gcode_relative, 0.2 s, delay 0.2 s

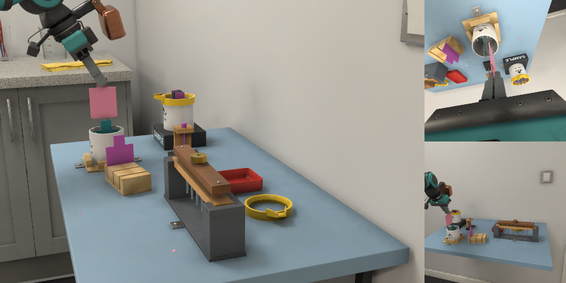R 550 186 1032, 50 8 -86, -15 99 0, 1. Camera 580 -1063 1238, 17 95 -28, 98 -18 -1

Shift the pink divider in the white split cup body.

G91 G1 X0.2 Y0.3 Z-0.5 A0.0 B0.0 C0.0 S0.2
